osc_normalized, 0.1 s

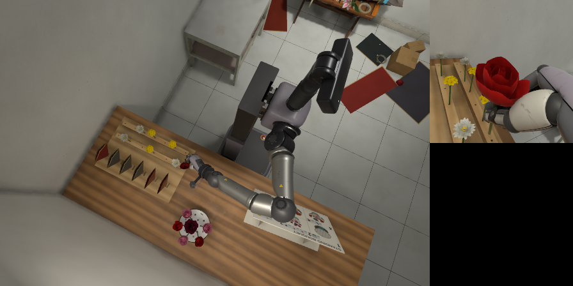R -266 -393 270, -53 -31 -79, -65 75 13, 0, tips 12 34 105, 18 43 106, 4 46 105, -11 40 103. Base. Camera -76 -491 1427, -9 21 -97, 90 44 1

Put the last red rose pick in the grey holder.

[0.038, -0.056, -0.007, 0.000, 0.000, 0.000, 1.00, 0.000, 0.000, 0.000, 0.000, 0.000, 0.000, 0.000, 0.000, 0.000, 0.000, 0.000, 0.000, 0.000, 0.000, 0.000]
